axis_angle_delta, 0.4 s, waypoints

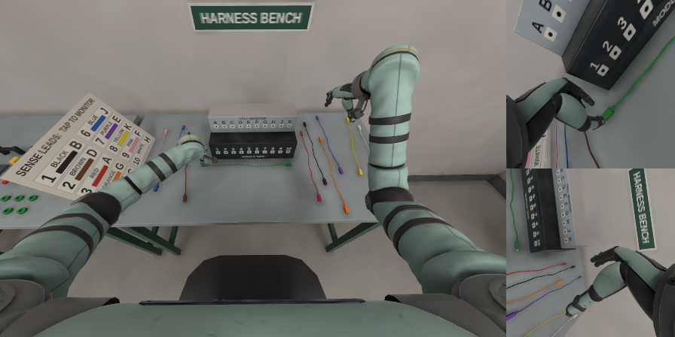R 549 -278 311, 22 -34 -92, 85 52 1, 81, tips 13 -10 103, 18 89 104, 3 90 105. L 573 218 46, 0 17 -99, -100 0 0, 15, tips 13 -20 104, 13 -59 105, 5 -37 62. Base. Head 0 51. Camera 84 0 630, 60 0 -80, -1 -100 0

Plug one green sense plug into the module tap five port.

right position: 0.0 0.0 0.0; rotation: -1.00 0.08 -0.04 0.1; thumb: 0.0 0.0 0.0; index: 0.0 0.0 0.0
left position: 0.2 0.1 -3.4; gripper: 1.6; thumb: 0.0 0.0 0.0; index: 0.0 0.0 0.0; middle: 0.0 0.0 0.0
base: 0.0 0.0 0.0
head: 0.1 0.0
